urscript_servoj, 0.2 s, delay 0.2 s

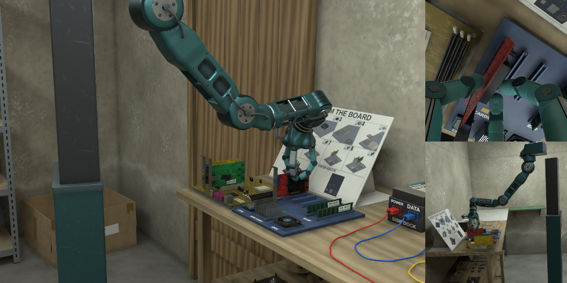R joints -12 35 63 42 -98 92, 536 179 79, -1 3 -100, 27 -96 -3, 18, tips 0 -27 153, 12 7 149, -11 6 151. Torso joints 803. Base. Camera -142 -1293 522, 26 94 -21, 96 -27 0
servoj([-0.2133, 0.6084, 1.0965, 0.7387, -1.7124, 1.6142])
rq_move(223)
set_thumb([0.000, -0.027, 0.153])
set_index([0.012, 0.007, 0.149])
set_middle([-0.011, 0.006, 0.151])
set_torso([0.803])
set_base([0.000, 0.000, 0.0000])

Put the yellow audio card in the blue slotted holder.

servoj([-0.2137, 0.6084, 1.1127, 0.7400, -1.7242, 1.6254])
rq_move(200)
set_thumb([0.000, -0.025, 0.152])
set_index([0.020, 0.011, 0.151])
set_middle([-0.021, 0.013, 0.152])
set_base([0.000, 0.000, -0.0003])
